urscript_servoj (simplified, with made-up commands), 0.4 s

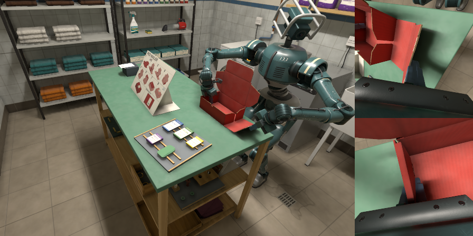R joints 87 27 -95 77 103 -95 -130, 475 -132 20, -31 1 -95, 0 100 0, 9. L joints 66 57 -64 87 109 -79 -151, 495 238 56, -1 -58 -82, -5 81 -58, 0. Torso joints 336. Base. Camera 1299 751 697, -44 -69 -57, -86 52 4
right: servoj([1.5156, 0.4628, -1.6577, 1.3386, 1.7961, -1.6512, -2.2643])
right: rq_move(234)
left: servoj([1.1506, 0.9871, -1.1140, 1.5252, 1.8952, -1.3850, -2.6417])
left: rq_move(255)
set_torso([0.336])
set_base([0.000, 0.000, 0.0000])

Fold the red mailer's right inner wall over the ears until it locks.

right: servoj([1.4916, 0.4518, -1.6654, 1.3008, 1.8078, -1.6561, -2.2856])
right: rq_move(255)
left: servoj([0.9705, 0.9612, -1.0272, 1.4040, 2.1193, -1.2821, -2.8355])
set_torso([0.335])
set_base([0.000, 0.000, 0.0009])
